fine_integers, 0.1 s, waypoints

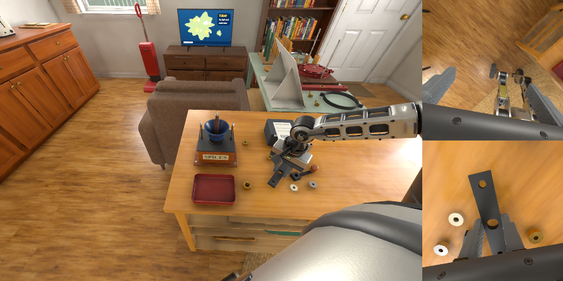R 298 -419 40, 0 0 -100, 93 37 0, 28. L 417 288 426, 0 0 -100, 0 -100 0, 110. Base. Head -27 46. Camera 112 -36 548, 62 -31 -72, -45 -89 0
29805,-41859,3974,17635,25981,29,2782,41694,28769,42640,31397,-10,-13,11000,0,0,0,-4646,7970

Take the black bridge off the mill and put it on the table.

29892,-41819,1516,17483,26113,23,1702,41745,28805,42662,31395,-9,-14,11000,10,0,-4,-4612,7955
